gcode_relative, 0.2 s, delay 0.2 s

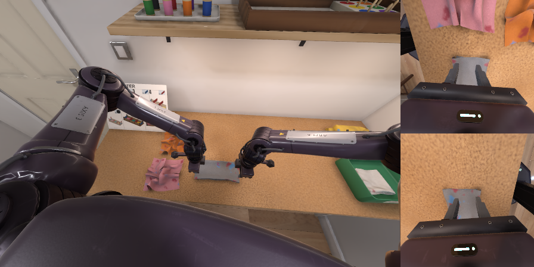R 411 -114 73, 3 1 -100, -99 -16 -3, 39. L 376 109 72, 3 1 -100, 99 16 3, 39. Base. Camera 127 19 729, 57 15 -81, 26 -97 0

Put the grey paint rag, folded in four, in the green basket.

T1 G91 G1 X-7.2 Y11.3 Z3.1 A0.8 B-0.2 C-5.0 S39.4
T2 G91 G1 X4.3 Y2.6 Z3.9 A-1.0 B0.2 C-5.3 S39.4
